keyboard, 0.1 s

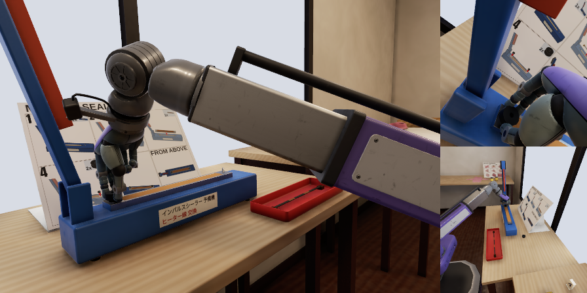R -195 142 487, 1 100 -1, -62 1 79, 19, tips 14 30 121, 23 65 123, 6 64 121, -8 30 74, -17 31 65. Base. Camera 236, 0 13 99, 100 4 0

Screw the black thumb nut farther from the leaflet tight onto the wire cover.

> e10 x13 thumb -1 -7 2 index 0 4 1 middle 1 2 1 ring 0 1 2
